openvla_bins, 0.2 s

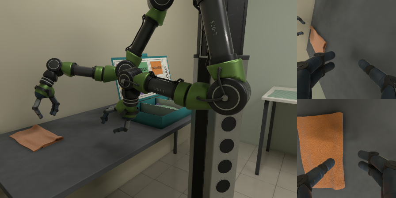R -505 74 997, -5 96 28, 53 -22 82, 44, tips 0 -31 145, 12 30 146, -12 30 147. L -159 109 843, -64 60 47, 70 72 4, 44, tips 0 31 145, 12 -30 146, -12 -30 146. Base. Camera 399, 0 -97 -23

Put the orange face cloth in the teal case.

119 127 131 126 131 127 90 128 128 128 128 128 128 128 128 128 124 128 129 118 148 144 89 128 128 128 128 128 128 128 128 128 128 128 128
